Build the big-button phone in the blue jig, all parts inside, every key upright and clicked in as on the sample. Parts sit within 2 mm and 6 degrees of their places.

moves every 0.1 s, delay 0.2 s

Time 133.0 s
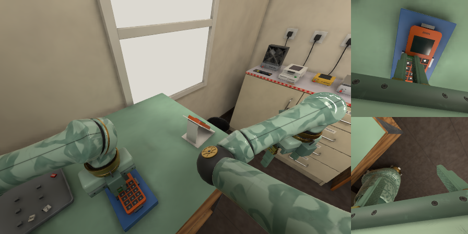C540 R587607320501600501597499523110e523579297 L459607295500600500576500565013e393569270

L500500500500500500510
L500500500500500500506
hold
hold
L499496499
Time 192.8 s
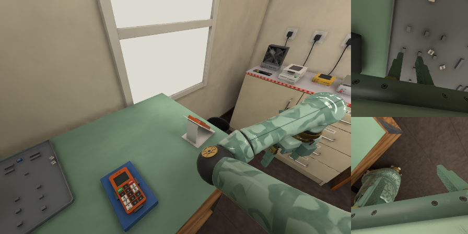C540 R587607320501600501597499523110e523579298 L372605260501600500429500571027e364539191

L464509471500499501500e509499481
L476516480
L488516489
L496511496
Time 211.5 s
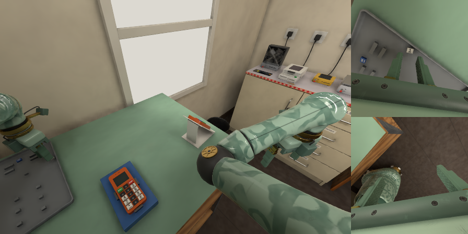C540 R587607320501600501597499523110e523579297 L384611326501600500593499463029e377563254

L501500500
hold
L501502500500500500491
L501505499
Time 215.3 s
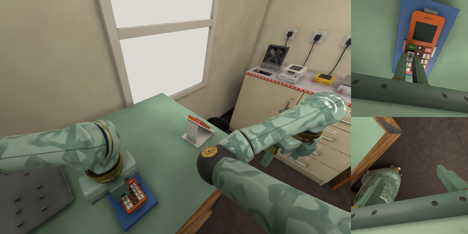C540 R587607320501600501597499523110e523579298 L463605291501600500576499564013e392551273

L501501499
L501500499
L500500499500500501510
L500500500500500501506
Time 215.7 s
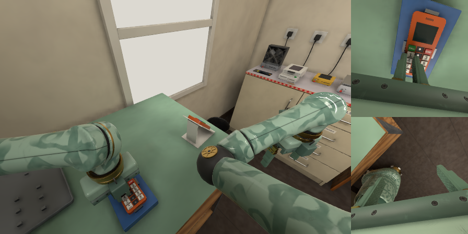C540 R587607320501600501597499523110e523579298 L463607291501600500575499566013e392552273

hold
hold
L500499499
L500497499
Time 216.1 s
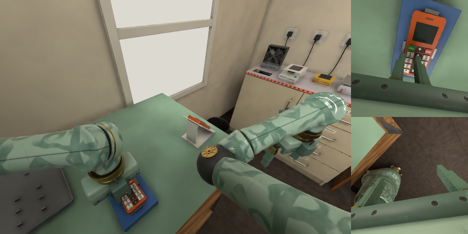C540 R587607320501600501597499523110e523579298 L463607291500600500575500566019e392552274

L500495500500500499481
L497496503
L495499505
L496502504
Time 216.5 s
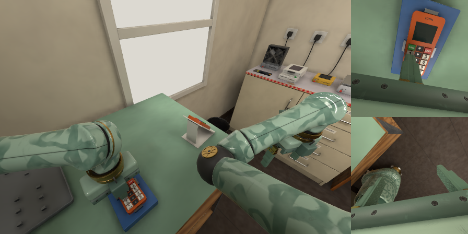C540 R587607320501600501597499523110e523579298 L463606291501600500575500566000e392552274

L498504501
L500506499
L500507499
hold
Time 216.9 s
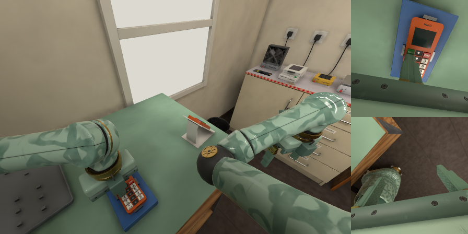C540 R587607320501600501597499523110e523579298 L461607293501600500575499566000e391552273

hold
L500503499
L500501499
hold
L500500499
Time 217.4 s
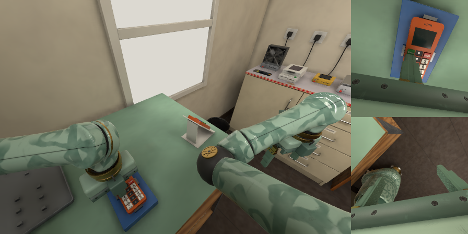C540 R587607320501600501597499523110e523579298 L461607293501600500575499566000e391553273

hold
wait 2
L499496500500499500500
L495492501500498500500
L484493505500494500500
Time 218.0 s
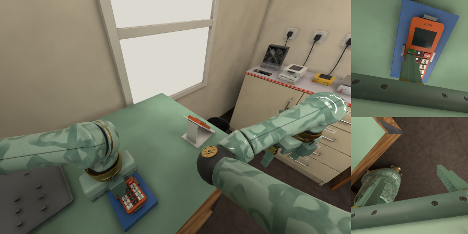C540 R587607320501600501597499523110e523579298 L461607293501600500575499566000e391552273

L471497509500489500500
L455500513500482500500
L445500516500477500527
L440499518500472501500
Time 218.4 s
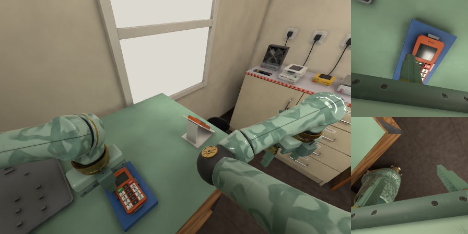C540 R587607320501600501597499523110e523579298 L449605297501600500563500578000e382550265

L440499518500469501500
L439499518500467500500
L439499518500468500500
L439500519500468501500
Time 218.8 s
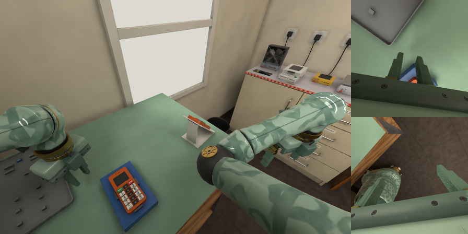C540 R587607320501600501597499523110e523578298 L425605304501600500528500596027e374549255

L439500519500468501500
L440499518501468501500
L439499518501468501500
L439499519500469501500
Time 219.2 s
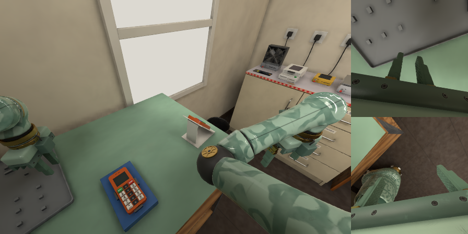C540 R587607320501600501597499523110e523578298 L399605313501600499479501598027e369547247

L441499519500471501500
L444500518501474501500
L449502516501479501500
L461510512500485501500
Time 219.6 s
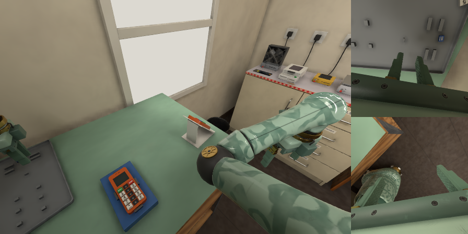C540 R587607320501600501597499523110e523579297 L372605321501600499437501578027e370547248

L474517509500490501500
L486516505501495502500
L496510503
L500505501
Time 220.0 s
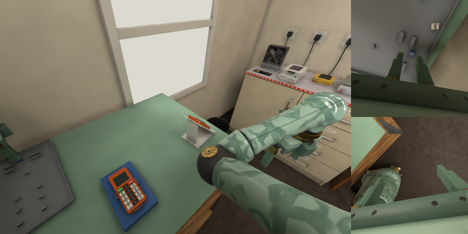C540 R587607320501600501597499523110e523579297 L356610326501600499422502563027e375549256

hold
L501499500500500500500
hold
L501500500500500500491
L501504500
L501507500
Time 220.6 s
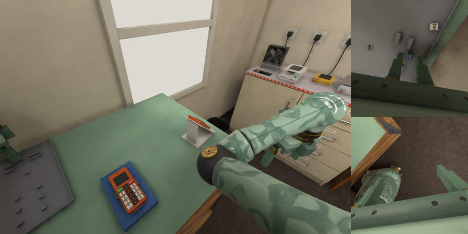C540 R587607320501600501597499523110e523579298 L356612327500600500422500562027e376551257

L500507499
L500505499
hold
L500500500500500500482
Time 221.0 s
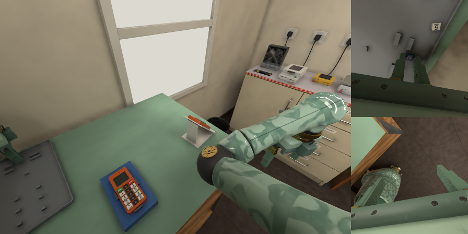C540 R587607320501600501597499523110e523579297 L356615327500600500422500562018e376552257

hold
hold
hold
L501498499
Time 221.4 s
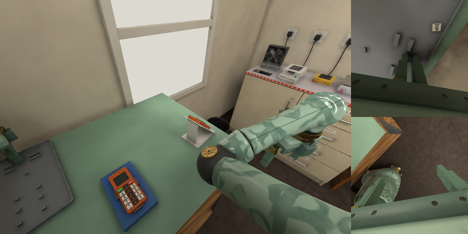C540 R587607320501600501597499523110e523579298 L356615327500600500422500562010e376552257

L501490499
L504481499
L514475496500501500500
L526473493
L542482489500501500500
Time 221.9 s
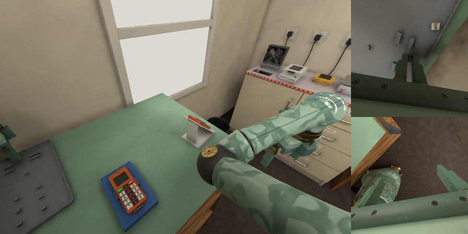C540 R587607320501600501597499523110e523579298 L357611326500600500422500562010e375551256

L554493485500502499500
L561499483499503499500
L562500484499503499500e498495497
L563500484499503499500e500494501
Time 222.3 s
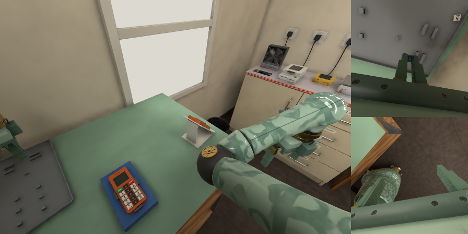C540 R587607320501600501597499523110e523579298 L373604322499600501423499564010e370547249

L563500483499504499500
L563500484499504499500
L564500484499504499500
L563500484500504499500
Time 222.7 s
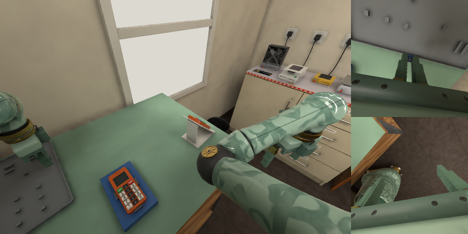C540 R587607320501600501597499523110e523578298 L400603314499600500427499568010e370545248

L563500484500504499500
L562500484499503499500
L563500483499503499500
L561500484
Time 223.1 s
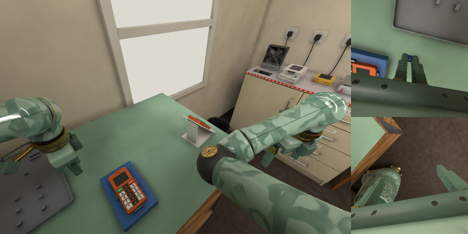C540 R587607320501600501597499523110e523578298 L427603307499600501431499572010e375544257

L556500485500502499500
L544500488
L531500492
L517502495
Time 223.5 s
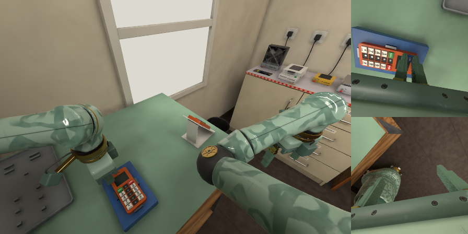C540 R587607320501600501597499523110e523578298 L453604300499600500433500574010e387542271

L507504498
L502503499
L500501500
hold
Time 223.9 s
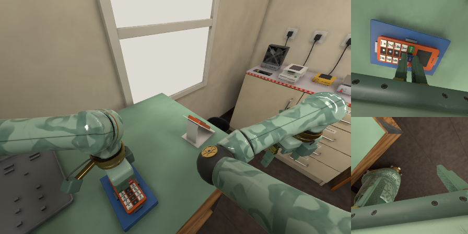C540 R587607320501600501597499523110e523578298 L462605298500600500433500575010e393542275

hold
L500502499
L500504499
L500504499
L500502500
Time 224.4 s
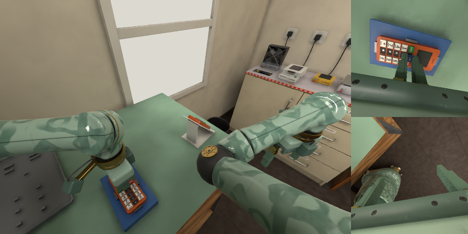C540 R587607320501600501597499523110e523578298 L462605298500600500433500575010e393542275

hold
L500499500500500500510
L500499499500500500506
hold
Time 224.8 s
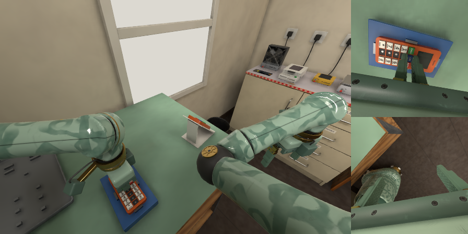C540 R587607320501600501597499523110e523578298 L462607298500600500433500575010e393543275

hold
hold
L500497500
L500495500500500500484
hold
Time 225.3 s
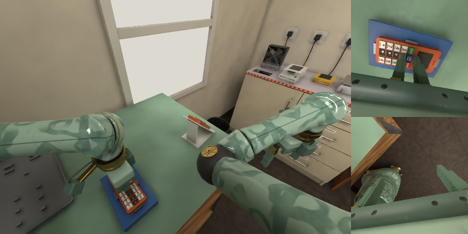C540 R587607320501600501597499523110e523578298 L462606298500600499433500575016e393543275

L501499499
L501502499
L500504499
L500506500
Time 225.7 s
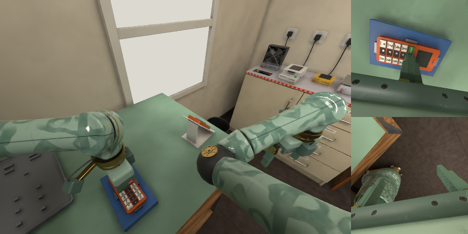C540 R587607320501600501597499523110e523578298 L462605298500600500433500575000e393542275

L500507500
L500507500
hold
L500503500
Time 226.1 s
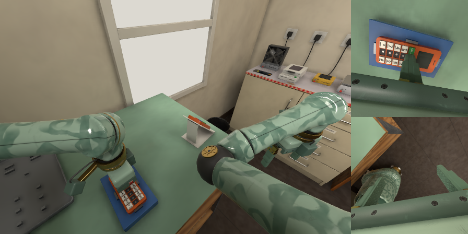C540 R587607320501600501597499523110e523578298 L462607298500600500433500575000e393544276

L500501500
hold
L500500500
hold
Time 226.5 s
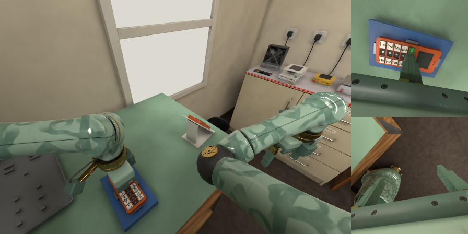C540 R587607320501600501597499523110e523578298 L462607298500600499433501575000e393543276

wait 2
L499496500
L495492500
L484494500
L471498500
L456499501
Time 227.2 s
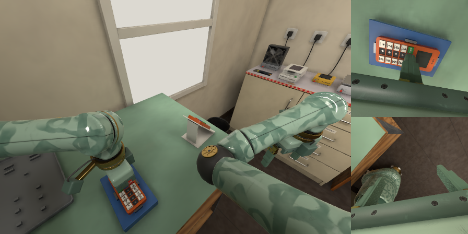C540 R587607320501600501597499523110e523578298 L461605298500600499433501575000e392542275

L445499501500500500529
L441500501
L439500501
L437500501500500501500
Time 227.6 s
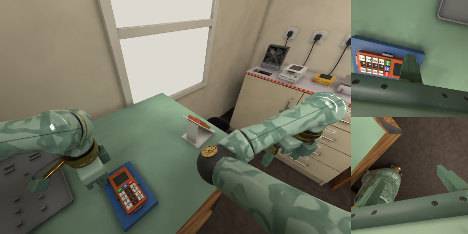C540 R587607320501600501597499523110e523578298 L443604299501600500434501575000e380543263

L438500501
L438500501
L438499501
L438499502
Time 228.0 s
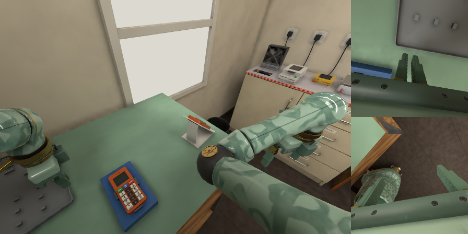C540 R587607320501600501597499523110e523578298 L416605300501600500434501575025e368544245

L438500502
L439500501
L438499501
L438499502
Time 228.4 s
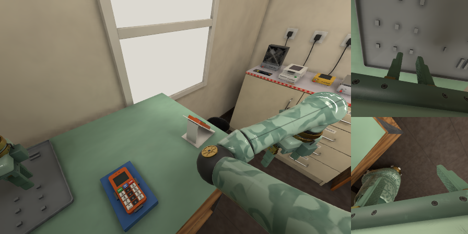C540 R587607320501600501597499523110e523578298 L389605301501600499434501575029e364545233

L438499502
L440499502
L440500502
L443500503
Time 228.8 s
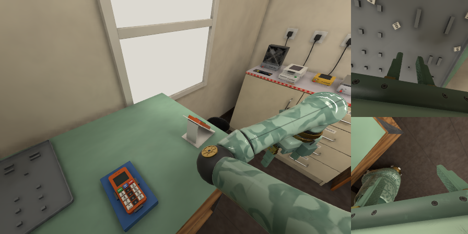C540 R587607320501600501597499523110e523578298 L361605302501600499434501575029e363546229

L449502503
L461510502
L475517502
L487515502
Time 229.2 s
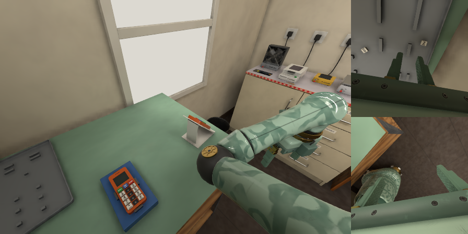C540 R587607320501600501597499523110e523578298 L333606303501600499434501575029e366548239

L496510502
L500504501
hold
hold
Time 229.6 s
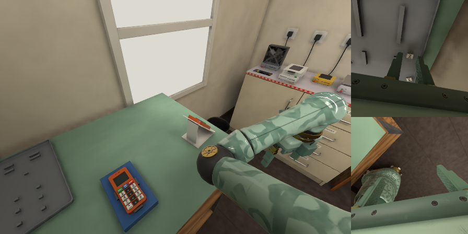C540 R587607320501600501597499523110e523578298 L328612303500600500434501575029e368551243

hold
hold
L500504500500500500491
L500507500
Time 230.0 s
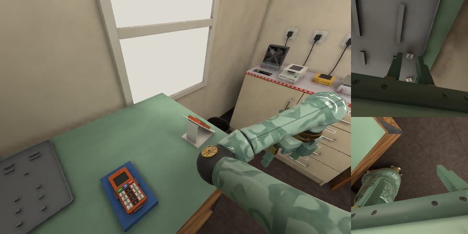C540 R587607320501600501597499523110e523578298 L328612303500600500434500575029e368551243

L501507501
L501505501
L500503500
L500500499500500500480
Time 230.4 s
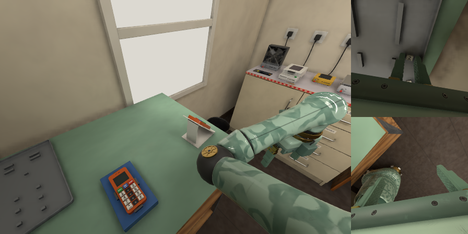C540 R587607320501600501597499523110e523578298 L329615304500600500434500575020e368552243

L500499499
hold
hold
L501498500
L501490499
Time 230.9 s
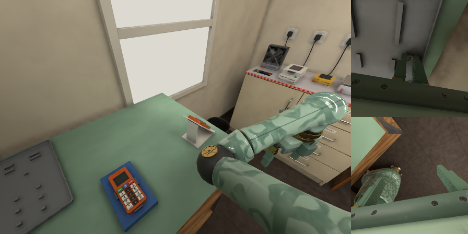C540 R587607320501600501597499523110e523578298 L328615304500600500434500575013e368552244

L503481499e497489494
L514474499501503500500e493485485
L527473498500506500500
L543482497500510500500
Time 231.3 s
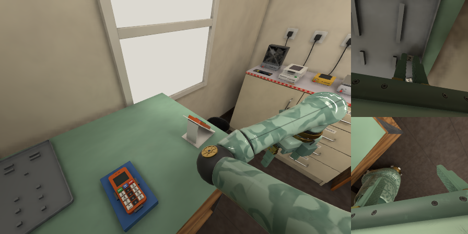C540 R587607320501600501597499523110e523578298 L329611304500600500434500575013e368550242

L555494497500513499500
L561499497499517499500
L563499497499521499500
L564500497499524498500
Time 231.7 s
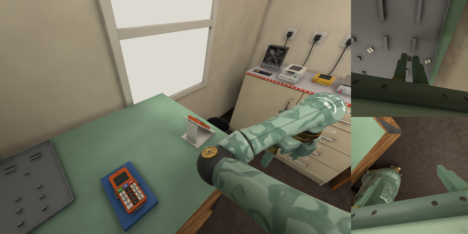C540 R587608320501600501597499523110e523579297 L346604303499600501445499583013e364547231

L565500496499525498500
L565500496500525499500
L565500497500525499500e503499513
L564500497499525499500
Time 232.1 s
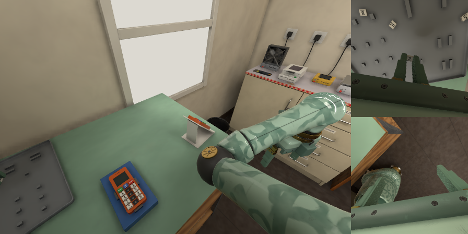C540 R587607320501600501597499523110e523579297 L374604301499600500476500597013e363547229

L564500497499525499500
L565500497500526499500
L564500497500525499500
L564500497500524499500
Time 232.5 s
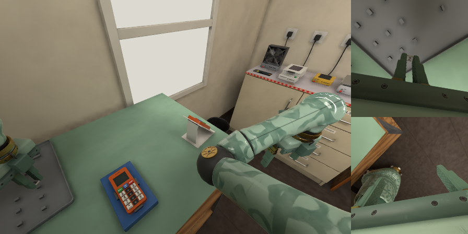C540 R587607320501600501597499523110e523579297 L402604299500600500514500599013e365547236

L565499497500524499500
L564499497500523500500
L564500496500520500500
L560500497500516499500
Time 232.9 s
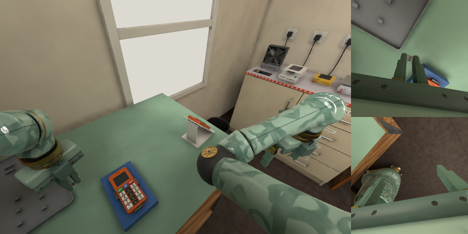C540 R587607320501600501597499523110e523579297 L429604298500600500549500587013e372549252

L555499497500513499500
L543499497500510499500
L531500498500507499500
L517503499
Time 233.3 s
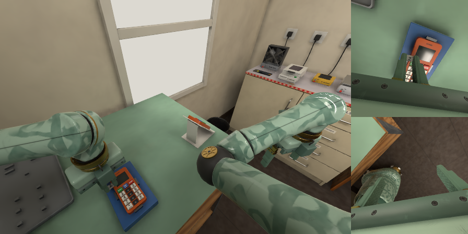C540 R587607320501600501597499523110e523579297 L456604296500600500570500571013e388549271

L506505500500501500500
L501503500
hold
hold
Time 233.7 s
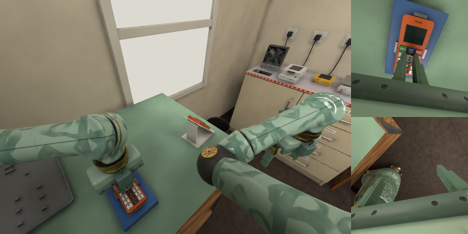C540 R587607320501600501597499523110e523579297 L464605296500600500575500566013e395550276

L500502499
L500504499
L500503500
L500502500
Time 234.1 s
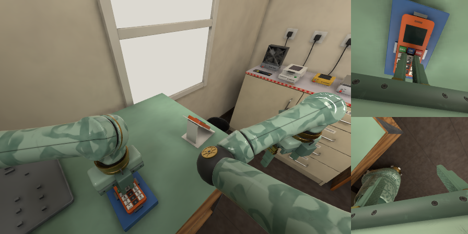C540 R587607320501600501597499523110e523579297 L464606295500600500575500566013e394551276

hold
L500500499500499500510
L500499499500499500506
hold
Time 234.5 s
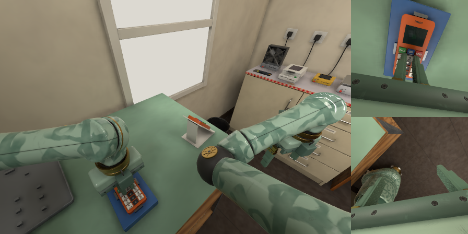C540 R587607320501600501597499523110e523579297 L465607296500600500575500567013e395552276

hold
hold
L500497500
L500495500500500500481
hold
